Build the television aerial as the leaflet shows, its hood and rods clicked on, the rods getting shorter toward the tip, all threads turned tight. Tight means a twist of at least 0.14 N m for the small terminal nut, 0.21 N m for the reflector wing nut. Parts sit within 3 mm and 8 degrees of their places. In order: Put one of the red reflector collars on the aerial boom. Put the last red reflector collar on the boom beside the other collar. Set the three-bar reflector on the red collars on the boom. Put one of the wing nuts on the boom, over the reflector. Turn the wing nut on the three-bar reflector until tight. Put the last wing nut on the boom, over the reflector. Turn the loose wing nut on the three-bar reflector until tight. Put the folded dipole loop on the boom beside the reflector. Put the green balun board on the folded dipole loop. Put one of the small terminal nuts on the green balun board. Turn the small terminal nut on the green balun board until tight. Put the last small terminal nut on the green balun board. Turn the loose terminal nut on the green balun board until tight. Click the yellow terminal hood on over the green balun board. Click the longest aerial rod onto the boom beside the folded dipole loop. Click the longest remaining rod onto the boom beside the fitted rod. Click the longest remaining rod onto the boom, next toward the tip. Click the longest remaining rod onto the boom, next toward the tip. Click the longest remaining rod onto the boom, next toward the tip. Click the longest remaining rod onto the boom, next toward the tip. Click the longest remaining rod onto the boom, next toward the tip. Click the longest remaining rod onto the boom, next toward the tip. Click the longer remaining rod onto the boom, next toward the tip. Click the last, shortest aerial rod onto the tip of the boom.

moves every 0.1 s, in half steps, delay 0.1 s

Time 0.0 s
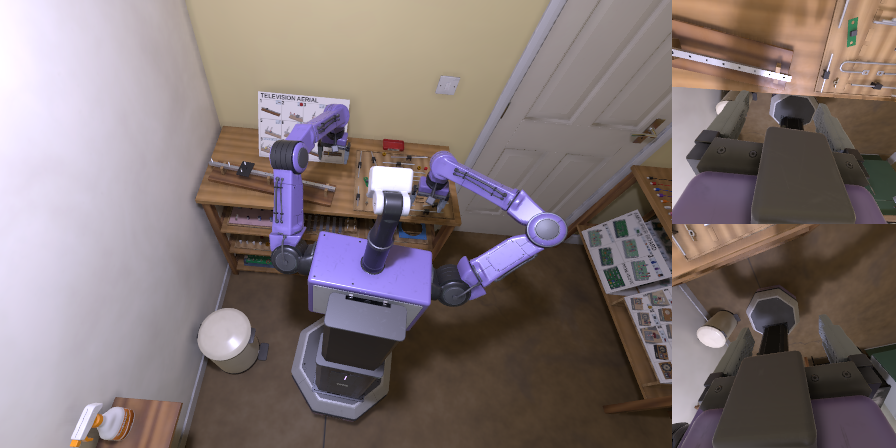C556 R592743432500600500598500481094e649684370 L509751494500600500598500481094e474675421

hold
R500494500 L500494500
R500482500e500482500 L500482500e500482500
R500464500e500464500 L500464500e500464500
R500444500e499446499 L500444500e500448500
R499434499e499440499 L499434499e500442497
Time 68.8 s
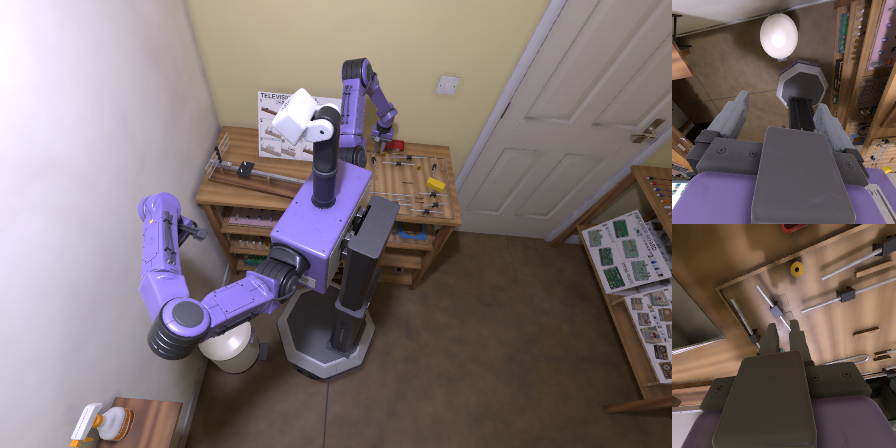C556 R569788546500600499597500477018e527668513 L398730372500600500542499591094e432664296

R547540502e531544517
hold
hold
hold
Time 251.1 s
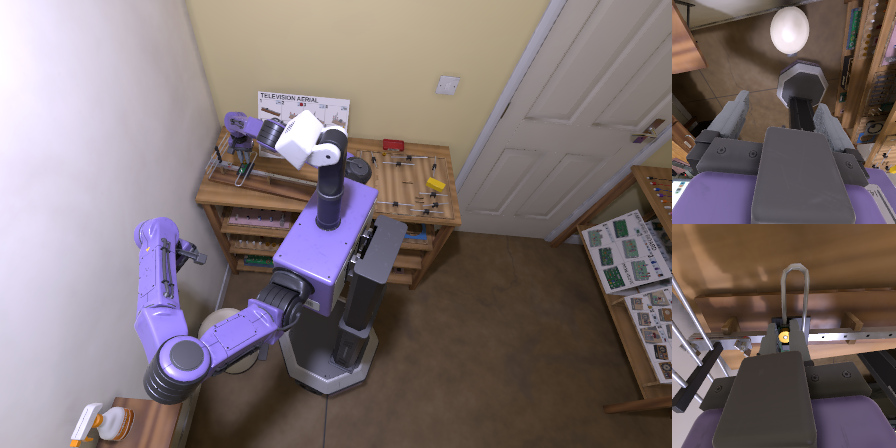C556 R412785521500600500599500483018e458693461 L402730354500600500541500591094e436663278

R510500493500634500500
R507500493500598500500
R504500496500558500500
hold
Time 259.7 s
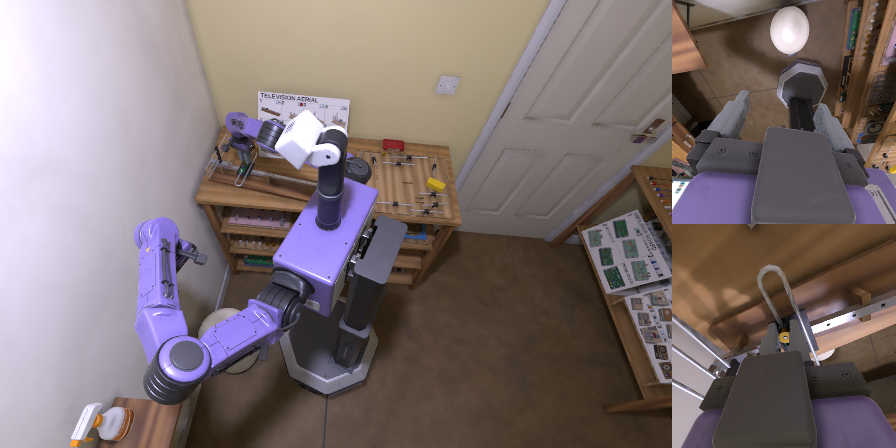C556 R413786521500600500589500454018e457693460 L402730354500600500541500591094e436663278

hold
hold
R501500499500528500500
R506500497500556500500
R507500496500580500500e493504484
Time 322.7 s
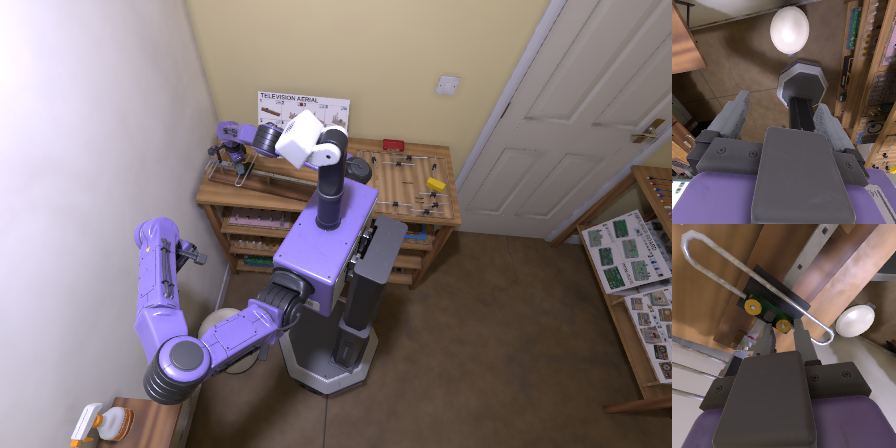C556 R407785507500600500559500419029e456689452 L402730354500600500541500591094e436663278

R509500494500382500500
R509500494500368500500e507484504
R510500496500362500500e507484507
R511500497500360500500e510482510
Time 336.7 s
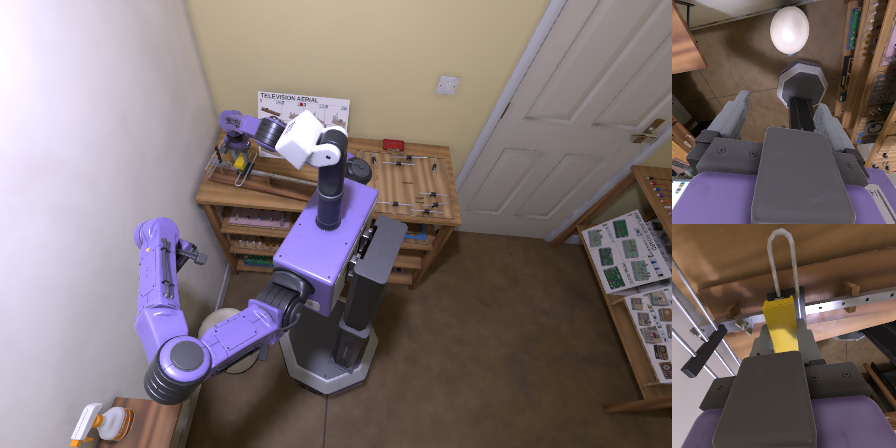C556 R410778513501600500597499478035e457686455 L402730354500600500541500591094e436663278

R500516500
R500516500
R500518500
R500520500e494516497
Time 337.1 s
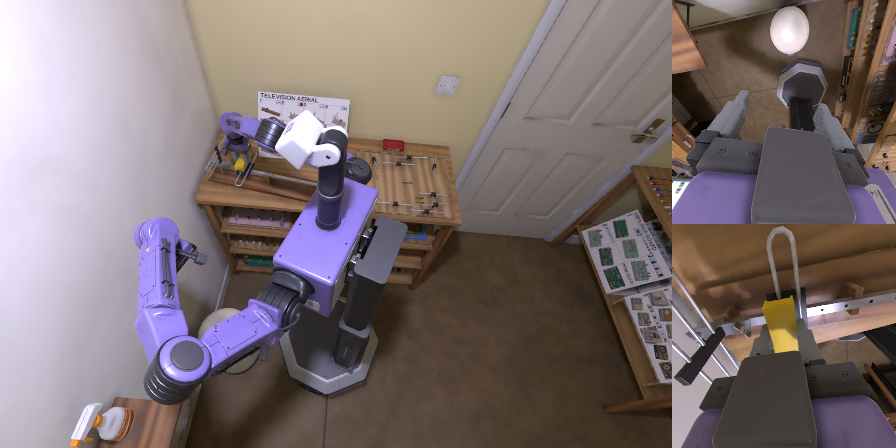C556 R410780513500600500597500478035e457687455 L402730354500600500541500591094e436663278

R500522500
R500524500501498501500
R500522500
R500518500
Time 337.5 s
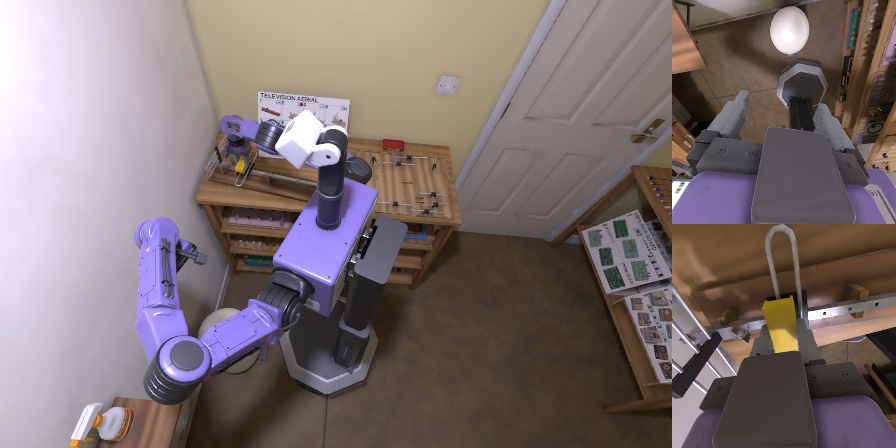C556 R410784513500600500598500478035e456690455 L402730354500600500541500591094e436663278

hold
hold
hold
hold
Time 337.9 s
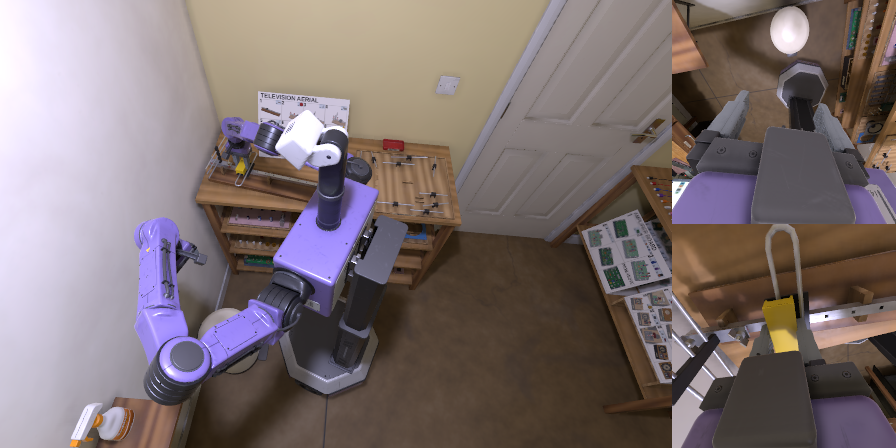C556 R410785513500600501598500478035e456691455 L402730354500600500541500591094e436663278

R500512500
R500518500
R500524500
R500530500
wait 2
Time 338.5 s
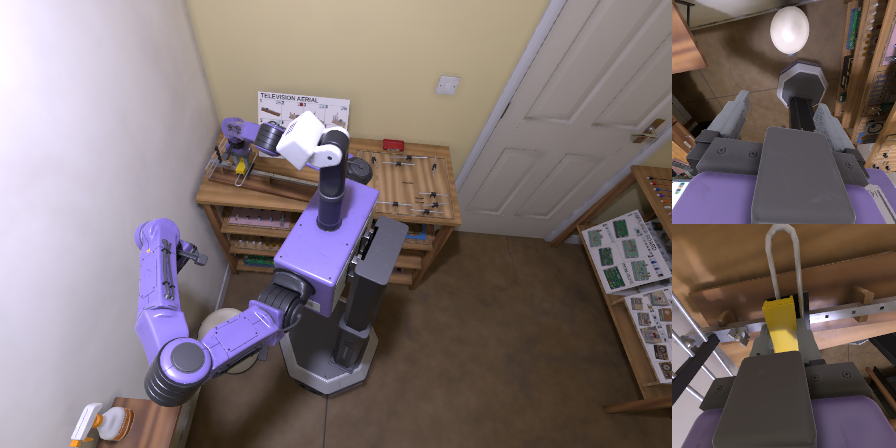C556 R410786513500600501598501478035e456691456 L402730353500600500541499591094e436663278

R500518500
R500508500
R500502500
R500498500
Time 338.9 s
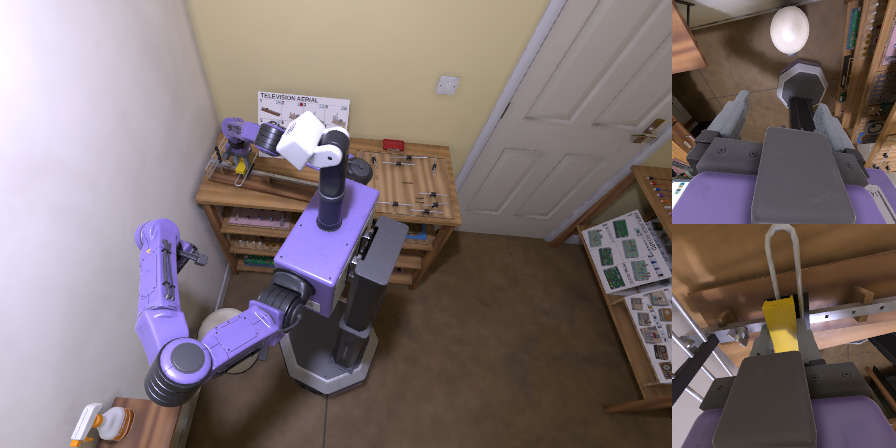C556 R410786513500600501598500478035e456691456 L402730353500600500541500591094e436663278

R500496500
hold
hold
hold
R500496500499500499511
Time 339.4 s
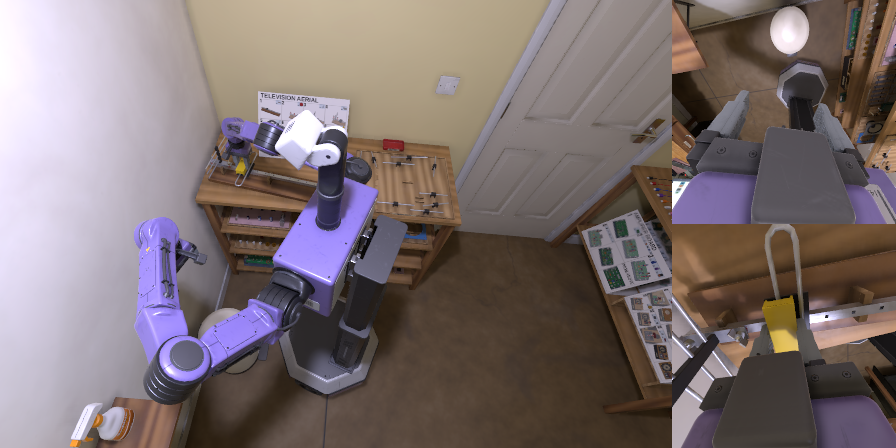C556 R410786513500600501598500478035e456690455 L402730354500600500541500591094e436663278

hold
hold
hold
hold
hold
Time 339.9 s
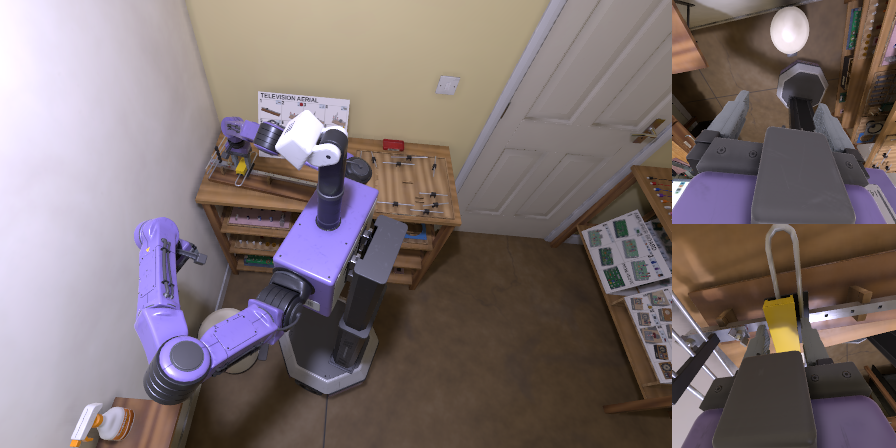C556 R410785513500600500598500478046e456690456 L402730354500600500541500591094e436663278

hold
R503472500
R510446502499502501500
R535432508499506501500
R569438514500512500497e517436480
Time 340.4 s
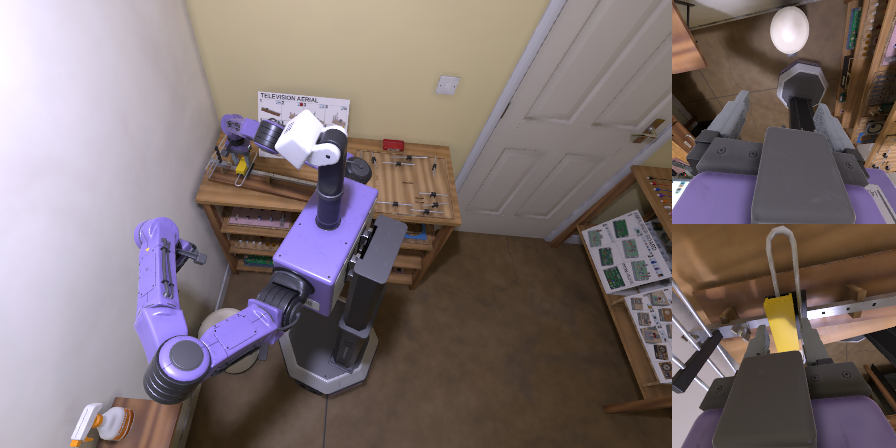C556 R412779514500600500597500477046e457686455 L402730354500600500541500591094e436663278

R610462522500518500500e520438481
R641486528500526500500
R662504532500530500500
R669514534499532499500
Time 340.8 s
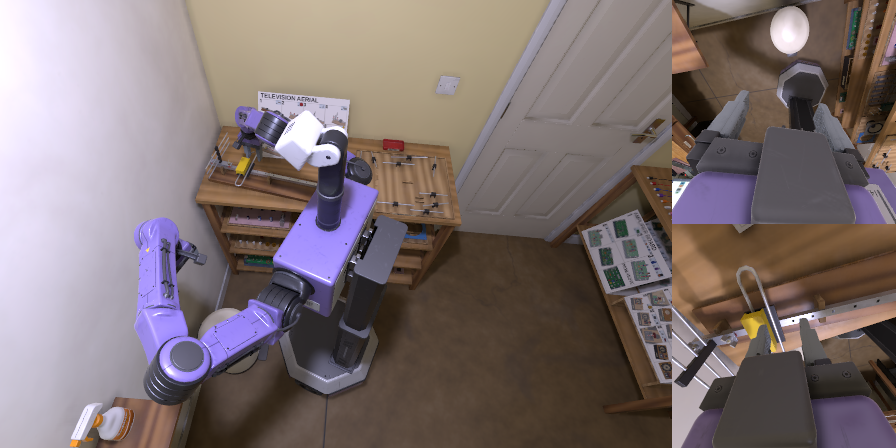C556 R427775517499600500595501468043e460678452 L402730354500600500541500591094e436663278

R672516534500532497500e528464526
R672516534500532497497e528472534
R672516531500534497500e529478541
R673516533500534500500e536480552
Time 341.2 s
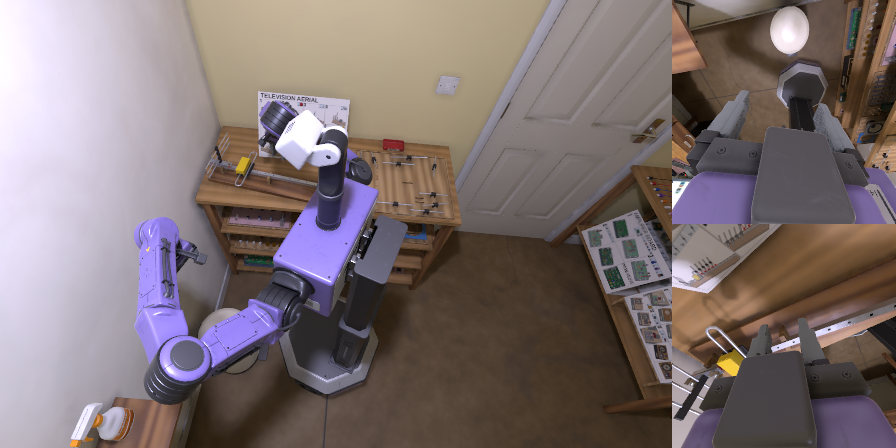C556 R457777523500600500587500450040e466671458 L402730354500600500541500591094e436663278

R673516533500534500500
R672516534500534500500
R671516533500532497500
R671516533500532497497e554500576
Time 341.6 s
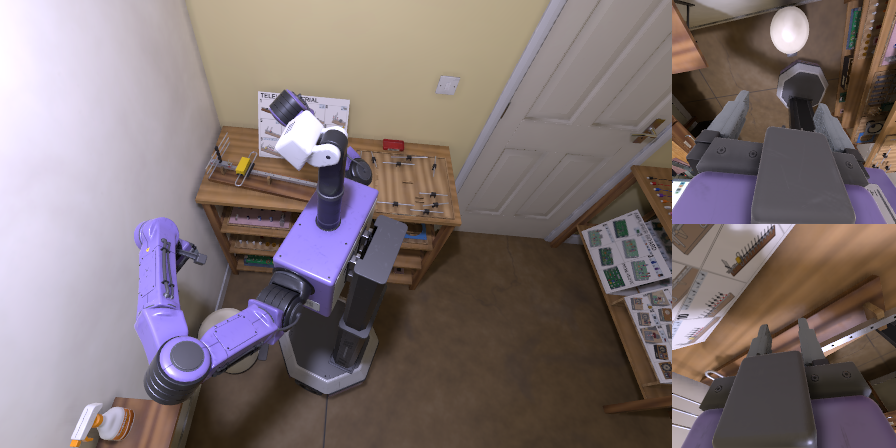C556 R484780529499600500576501435040e473668468 L402730354500600500541500591094e436664278

R671516533500532497500e557506579
R671516533500534500500e564512580
R673516533500534500500
R673516533500534500497
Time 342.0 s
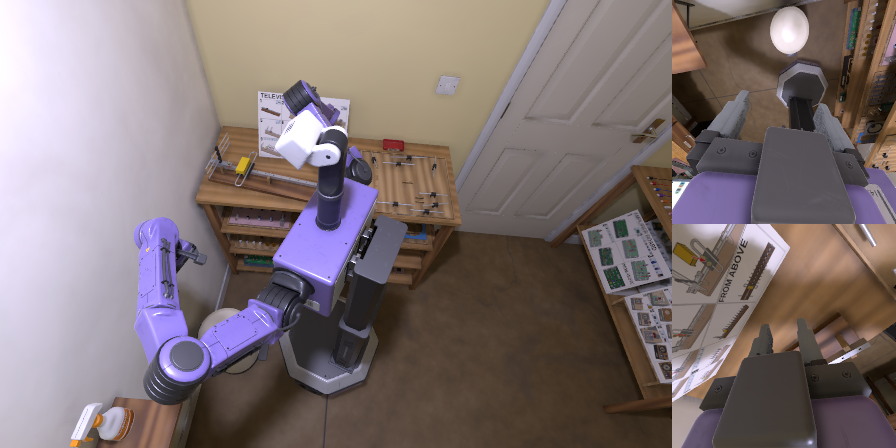C556 R507782533499600500565500424037e480668478 L402730354500600500541500591094e436663278

R673516533501532499500
R672516534501532499500e588534574
R671516533501532499500e589540569
R672516534501532499500
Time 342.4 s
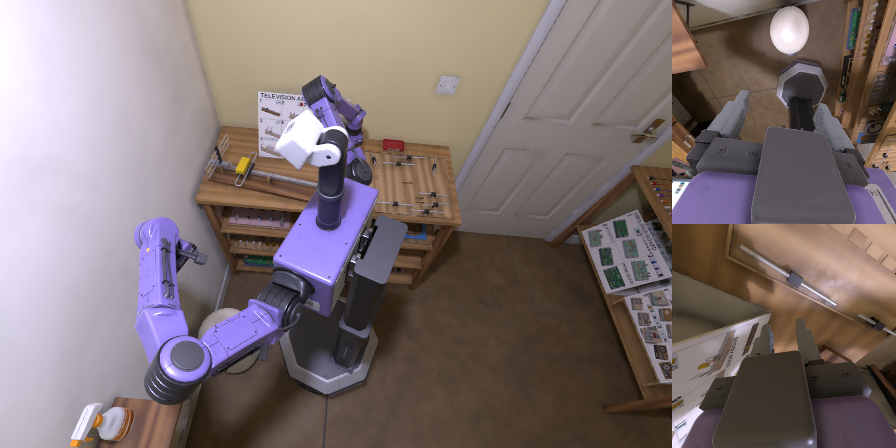C556 R538785539499600500549500413034e497674493 L402730354500600500541500591094e436664278

R672516534500534497500
R672516534500534497496
R672516534501534499500
R672516534501532499497
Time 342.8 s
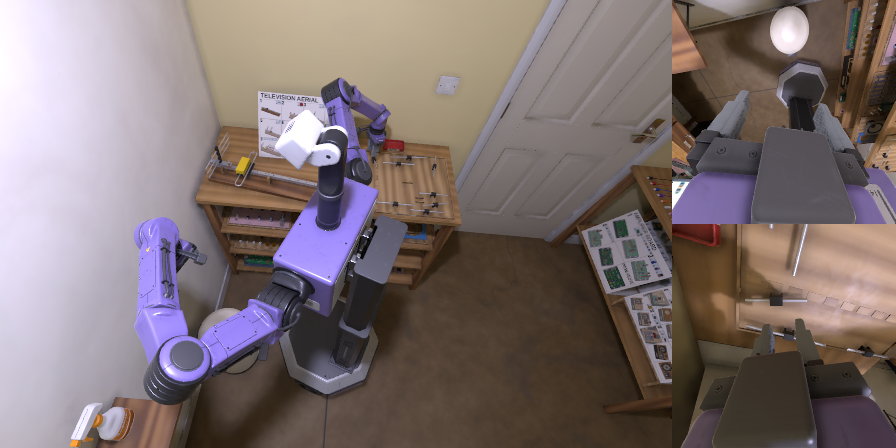C556 R561787544500600499534500406030e509679500 L402730354500600500541500591094e436663278

R672514534501532499500
R671514533501532499500
R665514532501532499500
R651516529501530499500
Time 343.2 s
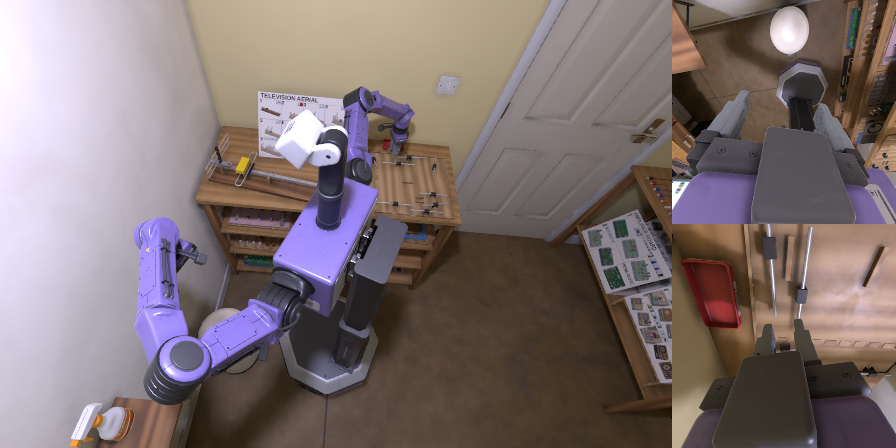C556 R588790549500600499517500401029e529690505 L402730354500600500541499591094e436663278

R616520525501522499500
R578524517501514499500
R541520511503508500500
R518514507
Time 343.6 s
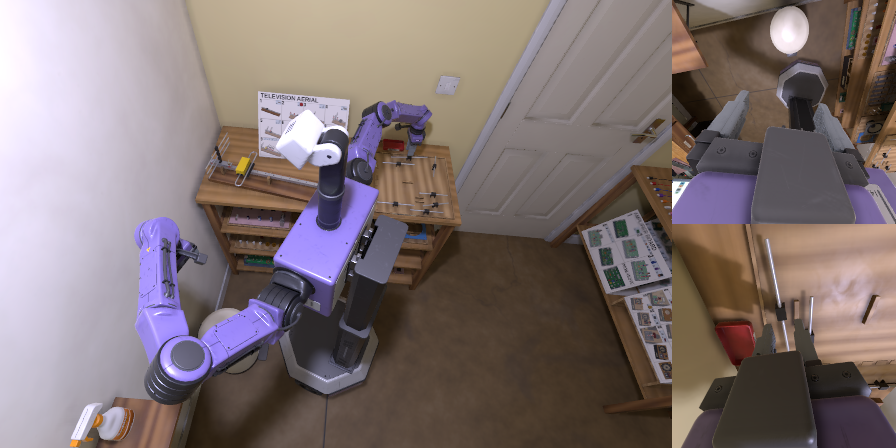C556 R607793553500600499505499400029e547703503 L402730354500600500541500591094e436663278

hold
hold
hold
hold
R499510501
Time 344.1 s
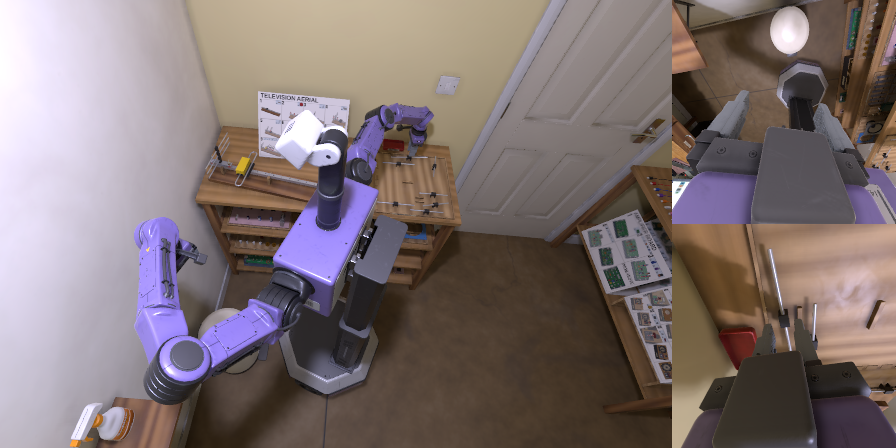C556 R608794553500600500504500400029e551706502 L402730354500600500541500591094e436663278

R499520501
R499532499
R500538500
R500536500
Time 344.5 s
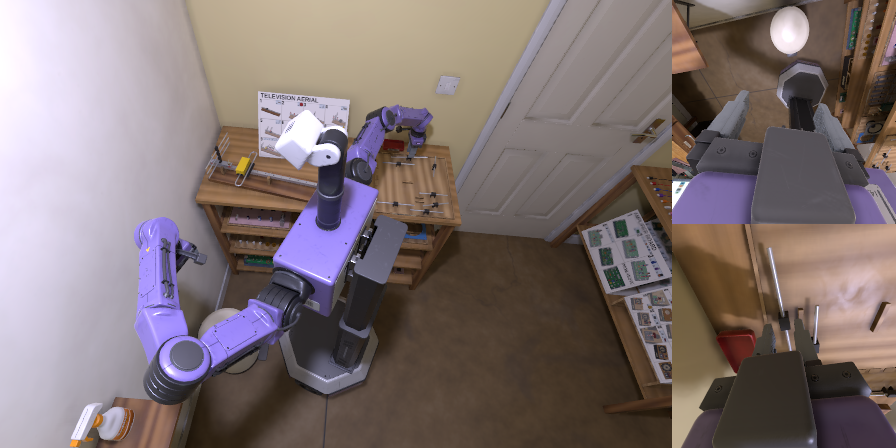C556 R608798553500600500504500400029e552708502 L402730354500600500541500591094e436663278

R500528500
R500520500
R500512500
hold
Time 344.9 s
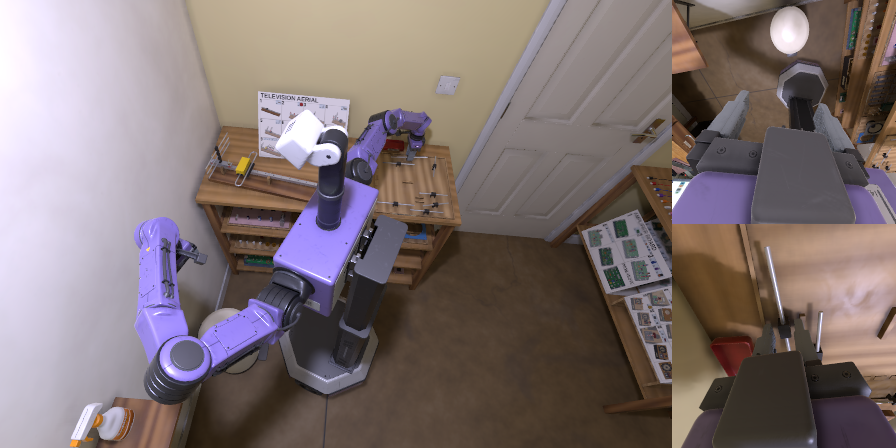C556 R608802553500600500504500400029e554710501 L402730354500600500541500591094e436663278

hold
hold
R500500500500500500471
hold
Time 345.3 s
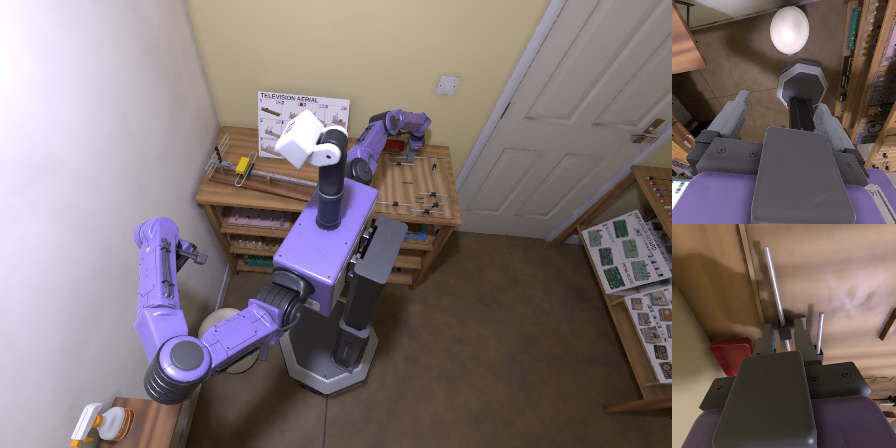C556 R608803554500600500504500400028e554710501 L402730354500600500541500591094e436663278

hold
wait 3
R499472499
R493444498
R473412495500496500500
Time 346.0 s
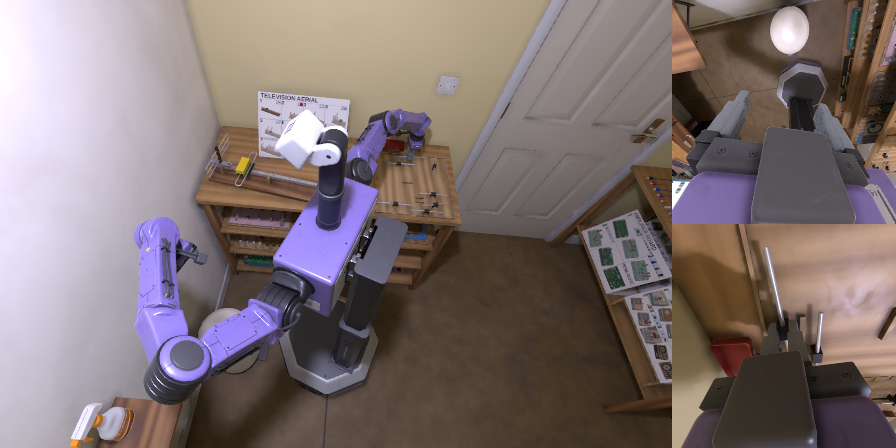C556 R608801554500600500504500400015e554710501 L402730354500600500541500591094e436663278

R446396488500490500500
R410398479499482499500
R379410470499474499500
R356426464497470500500e353402495
